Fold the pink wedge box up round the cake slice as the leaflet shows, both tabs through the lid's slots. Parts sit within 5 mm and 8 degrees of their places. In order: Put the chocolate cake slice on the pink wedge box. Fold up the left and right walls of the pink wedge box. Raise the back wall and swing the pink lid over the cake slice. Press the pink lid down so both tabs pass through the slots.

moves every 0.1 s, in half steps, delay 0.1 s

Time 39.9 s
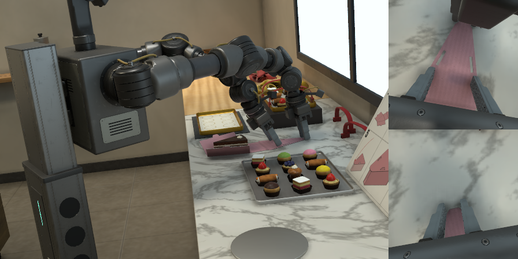C515 R580638702517599504521500402026e528553654 L553637697544589510521500402063e475552721

R498500499500500500497
L500500500500500500497
R500498500500500500497
L500500500500500500497
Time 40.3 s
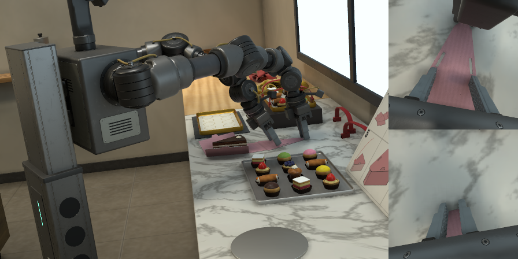C515 R580638702517599504521500402020e528553654 L553637697544589510521500402057e475551721

R500500500500500500497
L498500499500500500497
R500500500500500500497
L500500500500500500497
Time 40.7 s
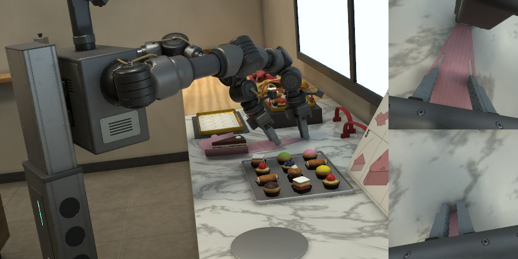C515 R580638702517599504521500402014e528553654 L553637697544589510521500402051e475552721

R500500500500500500497
L500498500500500500497
R500500500500500500497
L500500500500500500497
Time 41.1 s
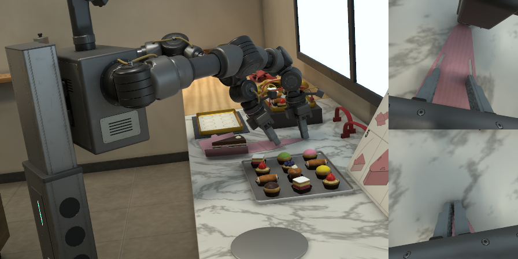C515 R580638702517599504521500402006e528553654 L553637697544589510521500402045e475552721

hold
L500500500500500500497
hold
L500498500500500500497
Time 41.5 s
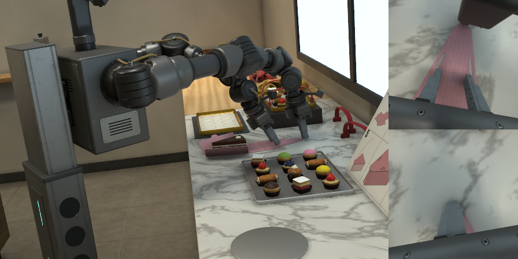C515 R580638702517599504521500402000e528554654 L553637697544589510521500402039e475552721

hold
L500500500500500500497
hold
L498500499500500500497
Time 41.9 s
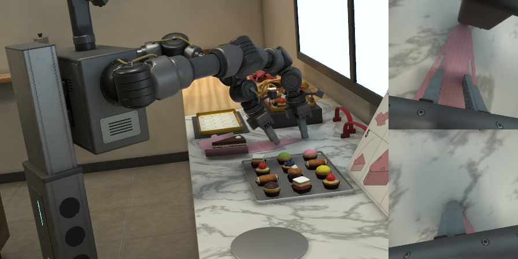C515 R580638702517599504521500402000e528554654 L553637697544589510521500402033e475552721

hold
L499500502500500500497
hold
L500500500500500500497
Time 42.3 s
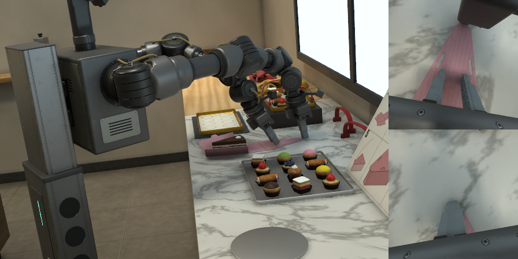C515 R580638702517599504521500402000e528554654 L553637697544589510521500402027e475552721

hold
L498498499500500500497
hold
L500500500500500500497
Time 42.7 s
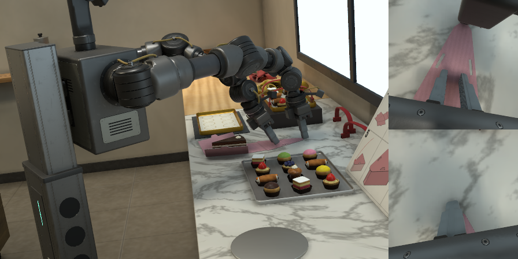C515 R580638702517599504521500402000e528554654 L553637697544589510521500402021e475552721

hold
L500500500500500500497
hold
L500498500500500500497
